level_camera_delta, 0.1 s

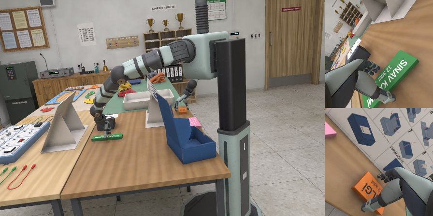R 93 546 1856, 4 100 0, -100 4 6, 75, tips 12 -6 104, 17 80 107, 4 85 105, -10 85 102. L -389 550 1467, 0 100 -5, -4 -5 -100, 72, tips 13 3 105, 18 -82 105, 4 -82 105, -11 -83 102. Base. Camera 1355, -3 27 96, 100 10 0

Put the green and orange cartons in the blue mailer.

R501512500500500500499t500500500i500504498m500501500r500500500 L501512499500500500501t500500500i500500500m500500500r500500500 B500500500
